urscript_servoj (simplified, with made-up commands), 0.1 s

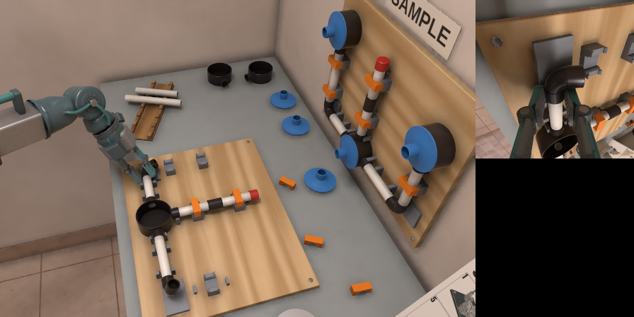R joints -31 82 77 78 -25 -69 130, 663 264 895, 40 -22 -89, 91 0 41, 25. Torso joints 696. Base. Camera 682 -455 1662, 20 66 -72, 96 -28 1
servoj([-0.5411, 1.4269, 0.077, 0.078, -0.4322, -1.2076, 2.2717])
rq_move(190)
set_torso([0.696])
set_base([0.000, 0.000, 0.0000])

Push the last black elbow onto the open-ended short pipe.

servoj([-0.5626, 1.4029, 0.067, 0.068, -0.5242, -1.1060, 2.3560])
rq_move(148)
set_base([0.000, 0.000, -0.0004])
